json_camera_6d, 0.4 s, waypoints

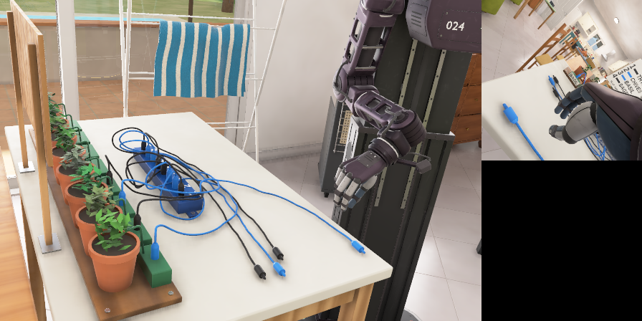R 223 90 972, -34 85 39, -75 0 -66, 18, tips 13 24 105, 20 55 105, 5 55 105, -8 34 55, -18 33 50. Base. Camera 536, 9 -91 -40
{"arm": {"position": [0.223, 0.090, 0.972], "rotation": [0.566, 0.524, -0.637, -0.749, 0.004, -0.662], "gripper": 0.018, "thumb": [0.013, 0.024, 0.105], "index": [0.020, 0.055, 0.105], "middle": [0.005, 0.055, 0.105], "ring": [-0.008, 0.034, 0.055], "little": [-0.018, 0.033, 0.050]}, "base": [0.000, 0.000, 0.000]}

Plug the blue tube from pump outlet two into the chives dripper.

{"arm": {"position": [0.236, 0.125, 0.975], "rotation": [0.432, 0.289, -0.854, -0.896, 0.033, -0.442], "gripper": 0.019, "thumb": [0.013, 0.024, 0.105], "index": [0.020, 0.055, 0.105], "middle": [0.006, 0.055, 0.105], "ring": [-0.008, 0.034, 0.055], "little": [-0.017, 0.033, 0.050]}, "base": [0.000, 0.000, 0.000]}
